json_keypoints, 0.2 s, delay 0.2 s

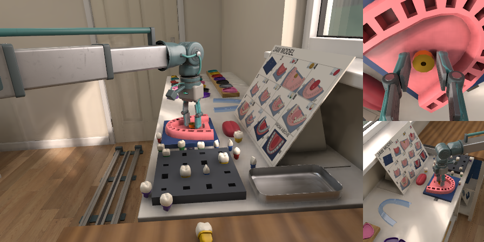R 524 -602 42, 0 0 -100, 63 78 0, 34. Base. Camera -227 -573 338, 93 1 -36, -1 -100 -6
{"arm": {"points": [523.9, -601.8, 161.8, 507.2, -623.1, 41.8, 541.0, -581.4, 41.7]}, "base": [0.0, 0.0, 0.000]}

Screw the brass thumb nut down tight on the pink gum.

{"arm": {"points": [523.8, -601.7, 162.0, 533.7, -627.3, 42.1, 514.7, -577.2, 41.8]}}
